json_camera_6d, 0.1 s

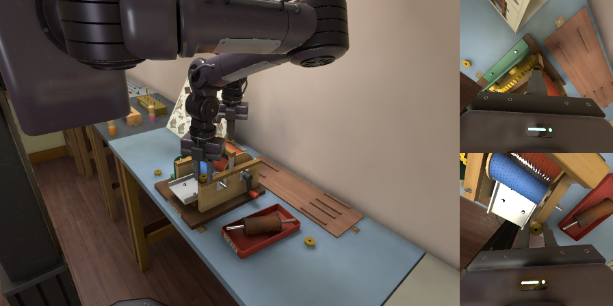R -74 67 780, -3 87 49, 96 16 -22, 25. L 2 -60 969, -4 87 49, 99 8 -7, 0. Base. Camera 1444, 4 -87 -49
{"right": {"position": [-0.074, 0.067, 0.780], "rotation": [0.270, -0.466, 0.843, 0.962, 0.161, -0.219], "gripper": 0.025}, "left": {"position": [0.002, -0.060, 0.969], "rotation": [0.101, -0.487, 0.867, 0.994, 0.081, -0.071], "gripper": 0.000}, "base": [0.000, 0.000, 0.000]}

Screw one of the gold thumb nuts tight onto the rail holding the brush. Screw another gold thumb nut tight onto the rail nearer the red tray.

{"right": {"position": [-0.073, 0.066, 0.780], "rotation": [0.661, -0.348, 0.665, 0.750, 0.348, -0.563], "gripper": 0.017}, "left": {"position": [0.002, -0.059, 0.969], "rotation": [-0.360, -0.470, 0.806, 0.932, -0.149, 0.329], "gripper": 0.000}, "base": [0.000, 0.000, 0.000]}
